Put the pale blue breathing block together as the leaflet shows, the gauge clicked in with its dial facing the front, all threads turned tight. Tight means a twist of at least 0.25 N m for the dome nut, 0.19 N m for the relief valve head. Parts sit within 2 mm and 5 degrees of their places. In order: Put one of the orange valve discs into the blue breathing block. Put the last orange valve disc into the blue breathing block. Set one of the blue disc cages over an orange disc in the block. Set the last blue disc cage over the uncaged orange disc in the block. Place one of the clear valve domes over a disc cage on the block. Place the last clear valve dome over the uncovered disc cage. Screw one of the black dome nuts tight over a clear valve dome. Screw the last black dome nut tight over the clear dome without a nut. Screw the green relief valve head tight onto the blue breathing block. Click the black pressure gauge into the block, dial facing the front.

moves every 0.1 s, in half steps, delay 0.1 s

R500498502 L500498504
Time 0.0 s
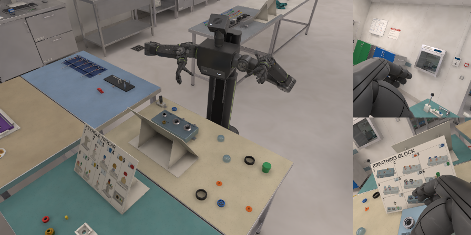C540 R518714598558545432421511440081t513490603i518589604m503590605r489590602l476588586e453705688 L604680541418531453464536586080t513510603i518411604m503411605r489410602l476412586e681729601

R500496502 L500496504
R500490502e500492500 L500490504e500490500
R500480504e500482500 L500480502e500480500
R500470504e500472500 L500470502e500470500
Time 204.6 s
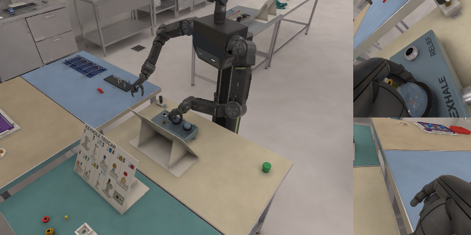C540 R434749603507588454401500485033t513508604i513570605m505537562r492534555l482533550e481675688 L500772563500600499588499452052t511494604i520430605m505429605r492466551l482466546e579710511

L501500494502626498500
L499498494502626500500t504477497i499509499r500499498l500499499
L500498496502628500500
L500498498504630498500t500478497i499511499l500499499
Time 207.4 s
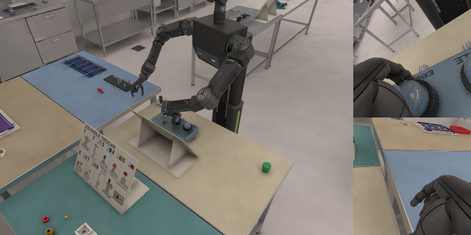C540 R434749603507588454401500485033t513508604i513570605m505537562r492534555l482533550e481675688 L500773562500600499473499404065t516499605i519421605m503422606r491465549l481465544e545691508

L504496502502376502500t498500500i501500500r500501504l501501503e578514455
L505494506504376502500m501500500r500501504e601546483
L505494508504376504500t499500500r500500502
L500494504502374504500l500500502
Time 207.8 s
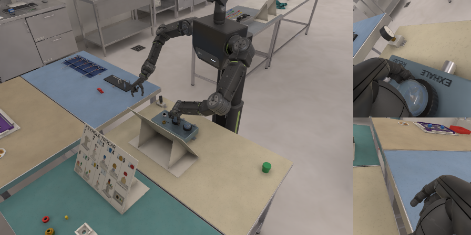C540 R434749603507588454401500485033t513508604i513570605m505537562r492534555l482533550e481675688 L500773562502600498547498412067t514501605i520421605m505421606r492466554l482467548e558693499

L500496498500374504500r500500501
L499498494500378504500
L501498492498414504500
L501498494498454504500
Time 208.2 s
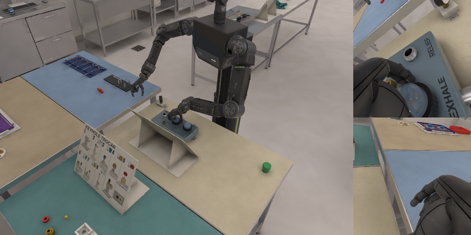C540 R435749603507588454401500485033t513508604i513570605m505537562r492534555l482533550e481675688 L500772563502600501595498468067t513501605i520421605m505421606r492466555l482467550e580710512

hold
hold
hold
hold
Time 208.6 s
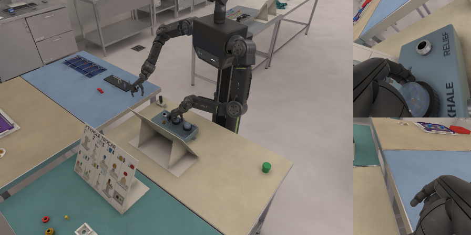C540 R434749603507588454401500485033t513508604i513570605m505537562r492534555l482533550e481675688 L500772562501600500599499487067t513501605i520421605m505421606r492466556l482467550e584714518

hold
L504500502
hold
L504500500
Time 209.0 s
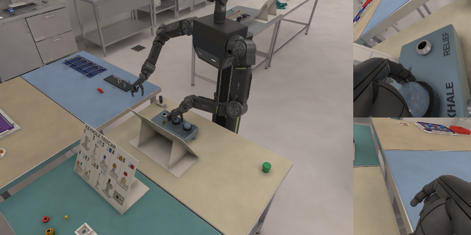C540 R434749603507588454401500485033t513508604i513570605m505537562r492534555l482533550e481675688 L500772562500600500599500487067t513501605i520421605m505421606r492466556l482467550e585714518

hold
hold
hold
L504480500
L504460500
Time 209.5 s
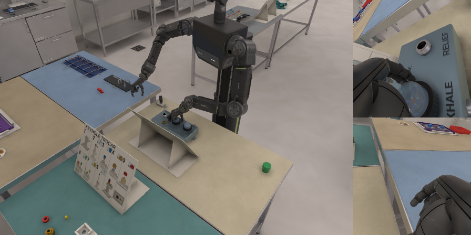C540 R434749603507588454401500485033t513508604i513570605m505537562r492534555l482533550e481675688 L500772562500600500599500488067t513501605i520421605m505421606r492466556l482467550e585714518

L502434500
L502420500
L502412500
L504418500e484488477
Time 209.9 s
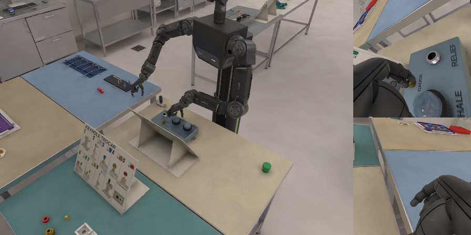C540 R434749603507588454401500485033t513508604i513570605m505537562r492534555l482533550e481675688 L500761562500600500599500488067t513501605i520421605m505421606r492466556l482467550e585713516

L502434500e484490481
L504454500
hold
L504490500
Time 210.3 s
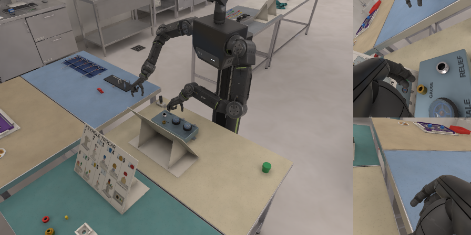C540 R434749603507588454401500485033t513508604i513570605m505537562r492534555l482533550e481675688 L500750562500600500599500488067t513501605i520421605m505421606r492466556l482467550e583711512

hold
L502498500
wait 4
L502500498
hold
hold
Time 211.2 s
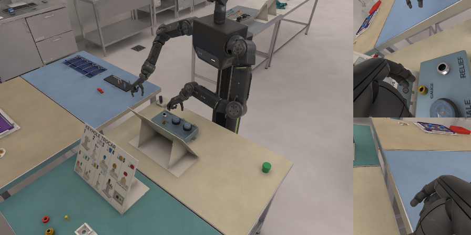C540 R434749603507588454401500485033t513508604i513570605m505537562r492534555l482533550e481675688 L500749562500600500599500488067t513501605i520421605m505421606r492466556l482467550e583711512

hold
B500500501
B497496508
B491490522
B484484538
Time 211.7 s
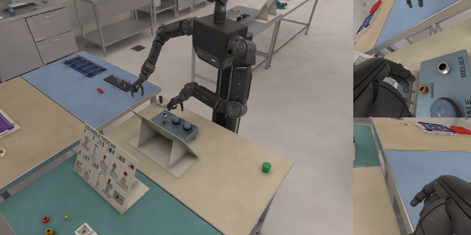C540 R434749602507588454401500484033t513508604i513570605m505537562r492534555l482533550e480675688 L500749562500600500599500488067t513501605i520421605m505421606r492466556l482467550e583711513

B479478551
B475473560
B472470566
B472469570
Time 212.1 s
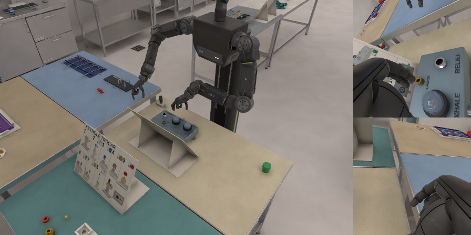C540 R437749595514588456405500470033t513508604i513570605m505537562r492534555l482533550e470674686 L509749565500600500600500503067t513501605i520421605m505421606r492466556l482467550e597711528

B473469569
B475472563
B478476554
B483481542
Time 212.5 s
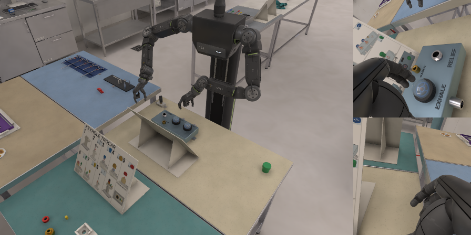C540 R442749586523588459413500451033t513508604i513570605m505537562r492534555l482533550e456675681 L518749570500600500597500523067t513501605i520421605m505421606r492466556l482467550e613711553

B488488528
B495495512
hold
hold
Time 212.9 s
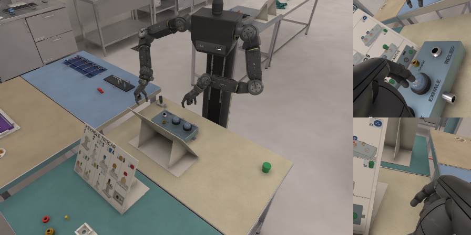C540 R445749582526588461418500443033t513508604i513570605m505537562r492534555l482533550e450675678 L522749574500600500595500532067t513501605i520421605m505421606r492466556l482467550e618711564

hold
L500498504
hold
hold
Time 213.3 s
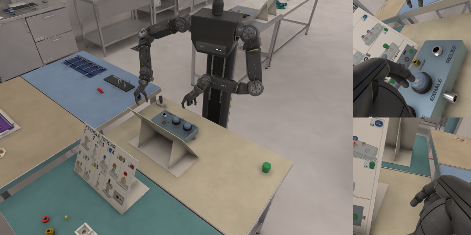C540 R445749581526588462417500443033t513508604i513570605m505537562r492534555l482533550e450675678 L522749573500600500595500532067t513501605i520421605m505421606r492466556l482467550e618711564

hold
hold
hold
hold
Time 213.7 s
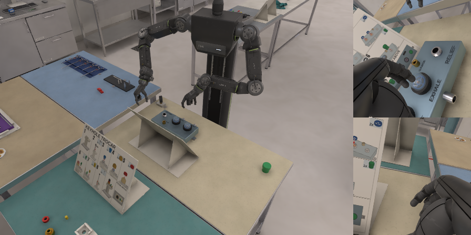C540 R445749582526588461417500444033t513508604i513570605m505537562r492534555l482533550e450675678 L522749573500600500595500532067t513501605i520421605m505421606r492466556l482467550e618711564

hold
L513500491500496500500i500502500m500501500
L528502477500492500500t499497500i500504500m500503500
L550506455500484500500
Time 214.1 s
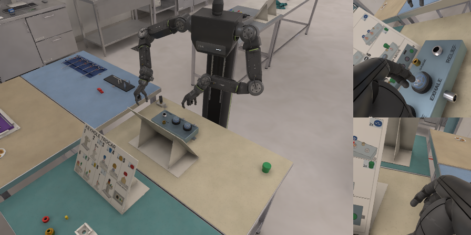C540 R445749582526588461417500444033t513508604i513570605m505537562r492534555l482533550e450675678 L523749572500600500594500533066t513501605i520422605m505421606r492466556l482467550e618711564

L571510437500478500500
L585510422500472500500t500498500i500502500m500502499
L593512415500470500500t501486500i499508500m500508499r500500498l500500498
L596512413498468500500t500501500i499500500m500501500r500499500l501500500
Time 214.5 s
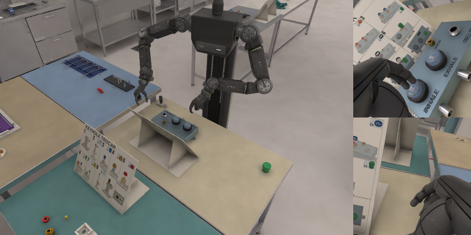C540 R445749582526588461418500443033t513508604i513570605m505537562r492534555l482533550e450675678 L535751560500600501589500546059t512497605i520425605m505425605r492466556l482467550e629708563

L596512411498468500500t500503499i500497500m500498500r500500501e578454493
L596512411498468500500r500500501l500500501e572452491
L596512411500468500500e566452494
L596512411500468500500e560454497
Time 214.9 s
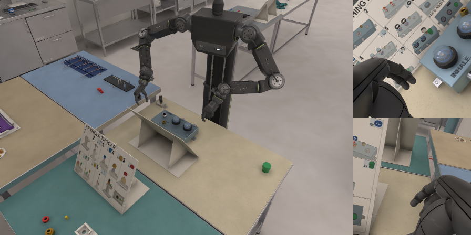C540 R445749582526588461418500443033t513508604i513570605m505537562r492534555l482533550e450675678 L552753544500600500578500563059t513497604i520424606m505425605r492466556l482467550e644700562

L596512413500466500500e552454497
L596512411498466498500
L596512411498468498500
L596512411498468500500
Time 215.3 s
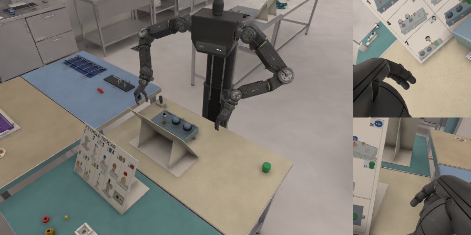C540 R445749582526588461417500444033t513508604i513570605m505537562r492534555l482533550e450675678 L569755527500600500563500578060t513497604i520424606m505425605r492466556l482467550e654691561

L596512411500468500500
L596512413500468500500
L596512411498468498500
L596512411498468498500
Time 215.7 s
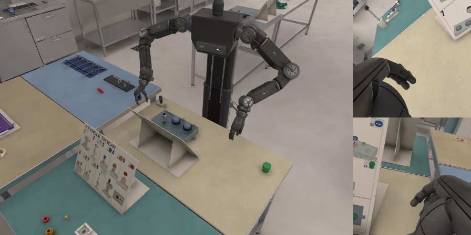C540 R445749582526588461417500443033t513508604i513570605m505537562r492534555l482533550e450675678 L586758511500600501547500589060t513497604i520424606m505425605r492466556l482467550e660685561

L596512411498468500500
L596512411498466500500
L595512413500466500500e495492486
L595512413500464498500e486498483
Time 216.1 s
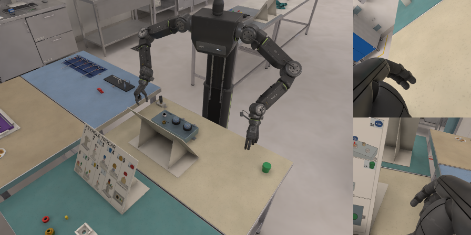C540 R445749582526588461417500444033t513508604i513570605m505537562r492534555l482533550e450675678 L603760494499600500527500596060t513497604i520424606m505425605r492466556l482467550e661682560

L593514413498464498500e480506482
L587518420498466498500
L578522429498472498500
L558526449498482498500
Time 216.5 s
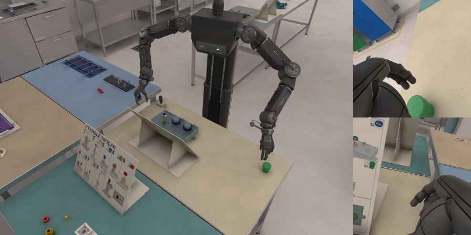C540 R445749582526588462417500444033t513508604i513570605m505537562r492534555l482533550e450675678 L620763478499600500506500600060t513497604i520424606m505425605r492466556l482467550e658682557

L537528466
L517520484
hold
hold
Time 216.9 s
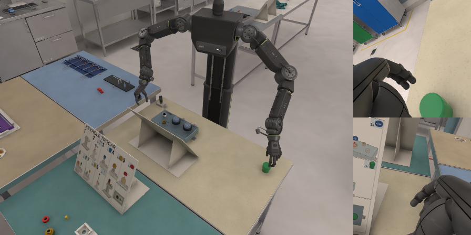C540 R445749582526588462417500444033t513508604i513570605m505537562r492534555l482533550e450675678 L626768472500600500500500600060t513497604i520424606m505425605r492466556l482467550e654685554

L500498502500500500500
hold
hold
hold
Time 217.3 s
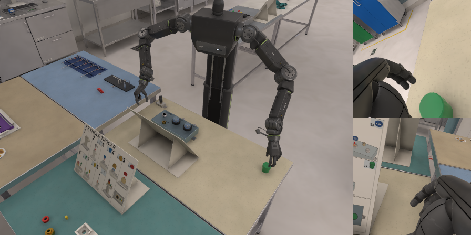C540 R445749582526588462417500444033t513508604i513570605m505537562r492534555l482533550e450675678 L626768472500600500500500600060t513497604i520424606m505425605r492466556l482467550e653685554

hold
hold
L498500504
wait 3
L498512502
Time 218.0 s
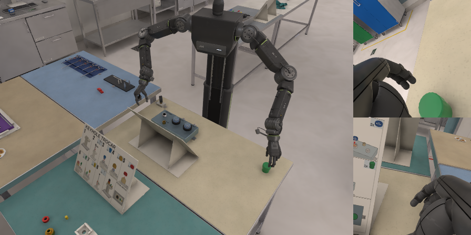C540 R445749582526588462417500444033t513508604i513570605m505537562r492534555l482533550e450675678 L626768472500600500501500600060t513497604i520424606m505425605r492466556l482467550e653685554

L498528500
L498540500
L500542500
L500538502
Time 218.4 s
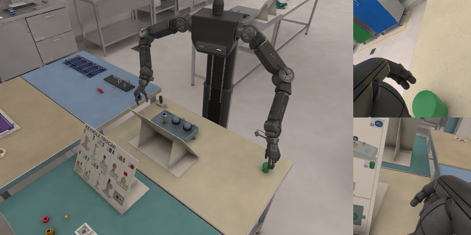C540 R445749582526588462417500444033t513508604i513570605m505537562r492534555l482533550e450675678 L626773472500600500501500600060t513497604i520424606m505425605r492466556l482467550e650688554

L500532504
hold
L502506502
hold
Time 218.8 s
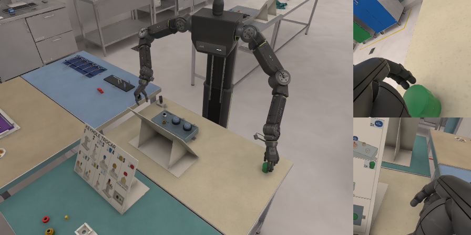C540 R445749582526588462417500444033t513508604i513570605m505537562r492534555l482533550e450675678 L626778472500600500501500600060t513497604i520424606m505425605r492466556l482467550e646691554

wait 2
Lt500493500i500504500m500505500
hold
Lt500494500i500504500m500505500
Lt500495500i500504500m500505500
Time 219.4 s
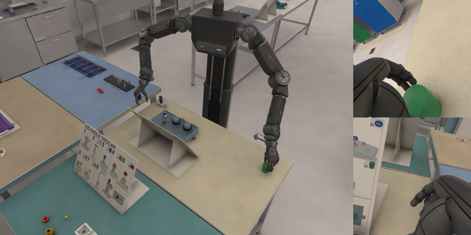C540 R445749582526588462417500444033t513508604i513570605m505537562r492534555l482533550e450675678 L626778472500600500501500600051t513492604i520428605m505429605r492466556l482467550e646691554

Lt500495500i500504500m500505500
Li500505500m500505500
Lt500496500i500505500m500502500
Lt500501500i500505500m500499500
Lt500496500i500502500m500502500
